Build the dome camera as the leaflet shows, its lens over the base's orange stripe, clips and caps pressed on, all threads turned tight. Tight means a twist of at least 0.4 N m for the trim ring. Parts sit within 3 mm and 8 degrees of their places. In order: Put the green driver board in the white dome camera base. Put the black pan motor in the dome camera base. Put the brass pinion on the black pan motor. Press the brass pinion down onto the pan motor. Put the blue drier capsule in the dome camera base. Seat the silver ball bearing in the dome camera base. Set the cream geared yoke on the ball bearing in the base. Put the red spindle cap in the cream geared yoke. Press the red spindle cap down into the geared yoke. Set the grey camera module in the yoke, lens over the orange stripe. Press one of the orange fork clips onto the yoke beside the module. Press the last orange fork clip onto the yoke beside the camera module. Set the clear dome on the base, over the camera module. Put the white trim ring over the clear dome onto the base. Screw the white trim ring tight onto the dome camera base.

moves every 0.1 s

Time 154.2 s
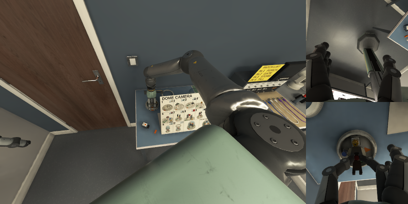C552 R493676391502600500505500400010t500484644i523578645m500512646r477580645e540561351 L390575262500600499586501551126t500576645i523426647m500426647r477426647e377500189

hold
hold
R501499498t500506498m500491497
R501498498t500502499m500497499
R501498499t500499500m500501500
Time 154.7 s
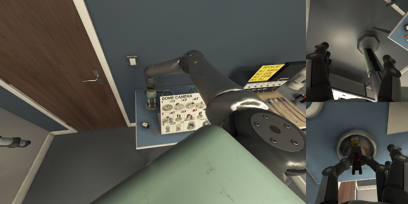C552 R494676390502600500505500400011t500484644i523578645m500512647r477580645e540561351 L390575262500600499586501551126t500576645i523426647m500426647r477426647e377500189

R501497499
R501493499500500501500t500499500m500501500
R501489499501500502500m500501500
R501491499t500498500i500502499m500502500r500501499
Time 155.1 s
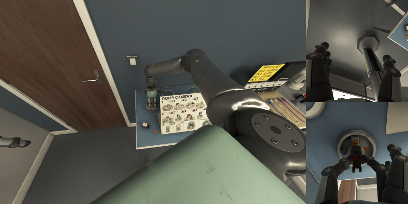C552 R494673390501600500505500400014t500482645i523578645m500514647r477580645e543559352 L390575262500600499586501551126t500576645i523426647m500426647r477426647e377500189

R501496499500500501500
Ri500504498m500502500r500504498
Ri500511494m500502500r500512493
Rt500501500i500523485m500497500r500521485
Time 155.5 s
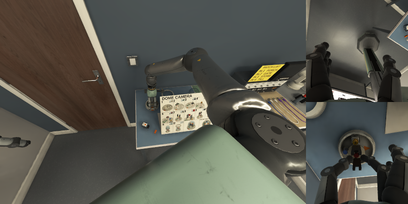C552 R494672390500600500505500400018t500481645i523582643m500516647r477585642e543559352 L390575262500600499586501551126t500576645i523426647m500426647r477426647e377500189

R501500499t500504500m500494499
Ri500514490
R501501499t500504500m500494500r500505496
Rt500504500m500495500
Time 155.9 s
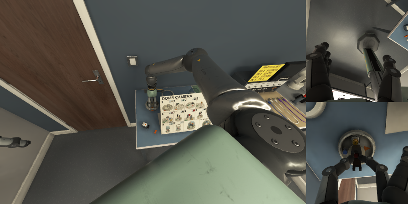C552 R494673390500600500505500400009t500484645i523602629m500511646r477602629e543559352 L390575262500600499586501551126t500576645i523426647m500426647r477426647e377500189

Rt500504500m500496500
R501500499t500504500m500495500
R501502499t500504500m500496500
R501504499t500504500m500499500
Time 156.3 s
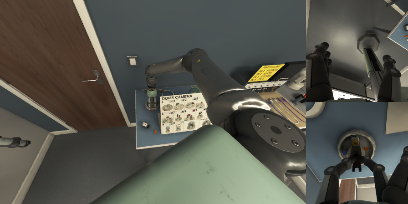C552 R494673390500600500505500400001t500488645i523603629m500507647r477603629e543559352 L390575262500600499586501551126t500576645i523426647m500426647r477426647e377500189

R501505500t500504500m500501500
R501506500t500504500m500501500
R502508500t500499500m500498499
R502510499t500506497i500497503m500486494r500497503
